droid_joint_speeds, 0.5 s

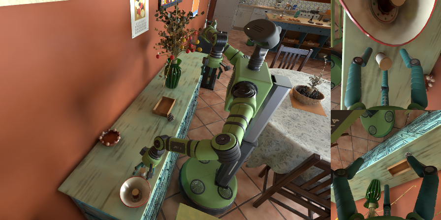R joints 115 15 -72 121 -57 97 -68, 256 -1 342, 0 0 -100, 0 100 0, 102. L joints 68 84 -97 97 55 -50 -14, 447 545 28, 34 30 -89, 62 64 45, 71. Torso joints 819. Camera 238 922 830, 22 -73 -65, -94 -34 7

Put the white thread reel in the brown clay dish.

[0.00, 0.00, 0.00, 0.00, 0.00, 0.00, 0.00, 0.00, 0.00, 0.00, 0.00, 0.00, 0.00, 0.00, 0.00, 0.72, 0.000]
